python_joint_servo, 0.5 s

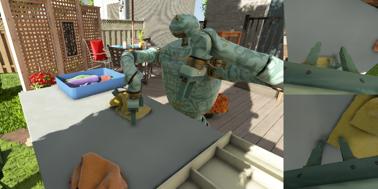R joints 115 -8 -103 58 -108 103 70, 580 68 816, -3 -5 -100, -61 -79 6, 37. L joints 124 65 -78 120 146 -120 14, 482 270 977, 17 -13 -98, 98 10 16, 45. Torso joints 152. Base. Camera 975 620 1232, -58 -72 -39, -78 62 1
right.servo_j([2.015, -0.148, -1.801, 1.005, -1.885, 1.789, 1.221])
right.gripper.move(0.037)
left.servo_j([2.170, 1.136, -1.359, 2.089, 2.554, -2.100, 0.246])
left.gripper.move(0.045)
torso.move(0.152)
base.move(0.000, 0.000, 0.000)

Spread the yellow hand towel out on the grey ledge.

right.servo_j([2.009, -0.146, -1.805, 1.006, -1.886, 1.783, 1.214])
right.gripper.move(0.033)
left.servo_j([2.169, 1.135, -1.359, 2.087, 2.554, -2.100, 0.245])
